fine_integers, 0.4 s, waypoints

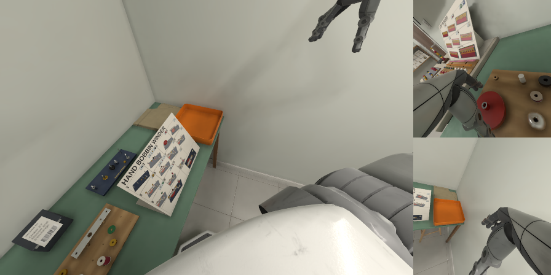R 382 -584 616, 0 0 -100, 100 0 0, 104, tips 9 -10 133, 25 112 135, 7 113 135, -11 113 131. L 83 556 47, 0 0 -100, 16 -99 0, 104, tips 9 10 133, 25 -110 136, 6 -112 135, -11 -43 71. Base. Camera 120 -36 736, 59 -29 -75, -45 -90 0
38210,-58366,61554,-22204,-22196,-8,10370,876,-997,13307,2490,11225,13492,653,11268,13534,-1139,11308,13135,8257,55558,4727,-31300,-2564,1,10370,875,1002,13305,2516,-11040,13552,640,-11239,13538,-1071,-4338,7095,0,0,0

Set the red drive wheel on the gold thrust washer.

38202,-58355,61565,-22198,-22190,2,10370,877,-993,13308,2491,11221,13493,654,11266,13535,-1140,11305,13136,8355,55532,2551,-31296,-2560,-24,10370,893,948,13296,2532,-11250,13531,639,-11254,13536,-1071,-4337,7103,6,11,5
